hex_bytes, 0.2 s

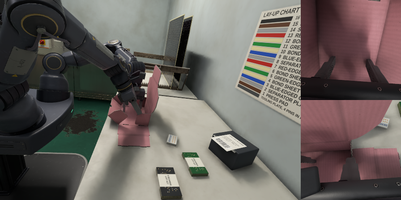R -8 318 632, 53 85 8, 14 0 -99, 0. L -46 377 754, 0 100 0, -99 0 -12, 70. Base. Camera 392, 5 37 93, 99 -14 0

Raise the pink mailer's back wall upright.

800800800800800800FFF8008008008008008005C0800800800
